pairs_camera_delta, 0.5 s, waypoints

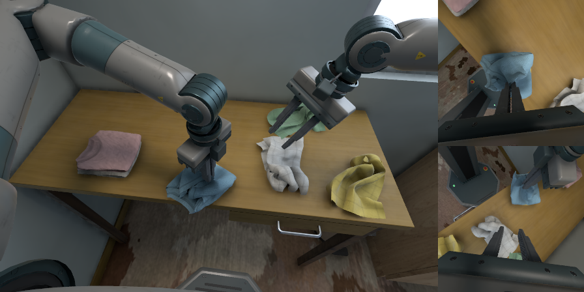R 158 -25 546, -34 54 77, -58 -76 28, 40. L -29 77 574, 0 60 80, 61 -63 48, 4. Base. Head 7 53. Camera 1418, 0 -60 -80

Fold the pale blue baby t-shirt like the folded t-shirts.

R: position x=+0 y=+0 z=+0 | L: position x=+6 y=+29 z=+4 rotation rx=+0.0 ry=+5.2 rz=+7.0 grip=-4 | base forward=+0 left=+0 turn_left=+0.0 | head pan=-0.1 tilt=-0.1
